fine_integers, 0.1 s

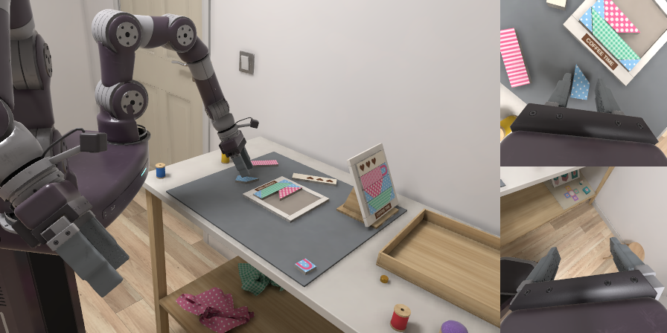R 285 -382 1096, 67 -12 -73, 31 -85 43, 94. L 362 417 853, 46 -4 -89, -9 -100 0, 47. Base. Camera 486 -745 1432, -9 90 -44, 99 12 5
28514,-38192,109628,25900,6567,9574,9400,36216,41719,85258,30282,-1421,7403,4656,0,0,0

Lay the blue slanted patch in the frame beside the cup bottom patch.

28520,-38205,109619,25903,6559,9574,9400,36087,41804,85106,30224,-1509,7312,4656,-1,3,1
